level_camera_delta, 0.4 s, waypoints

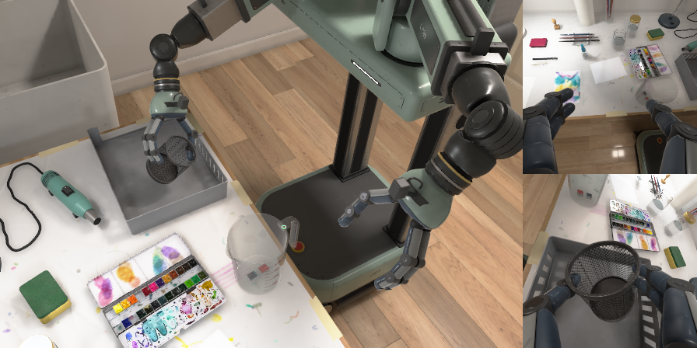R -205 775 757, 7 72 -69, -75 -42 -51, 73, tips 0 -49 146, 12 39 147, -12 41 147. L 161 593 385, -59 77 -24, -38 0 93, 101, tips 0 60 146, 12 -59 147, -12 -58 147. Camera 902, 0 74 67, 100 0 0

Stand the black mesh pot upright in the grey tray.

R490501495483526472485t500515499i500488499m500488499 L500500500500500500501t500500500i500500500m500500500
